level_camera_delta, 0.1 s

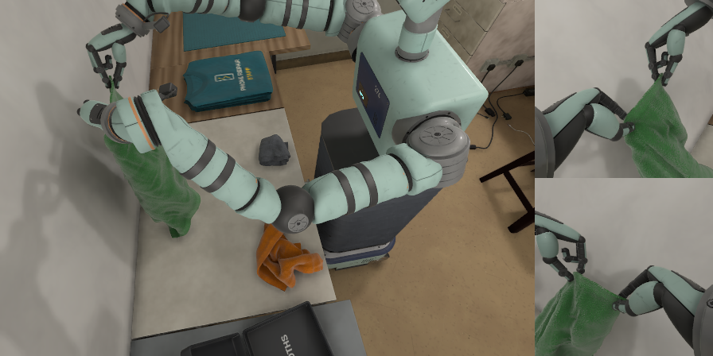R -344 385 469, -19 86 -48, -86 -37 -34, 0, tips 12 32 105, 14 44 106, 5 38 53. L -327 403 368, -34 86 38, 89 42 -17, 0, tips 13 -33 103, 14 -45 104, 6 -38 53. Base. Camera 1648, -4 86 51, 100 5 0

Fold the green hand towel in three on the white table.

R496521522500500500500t502516494i503484493m500500500 L496525523500500500501t501490496i502510496 B500500500
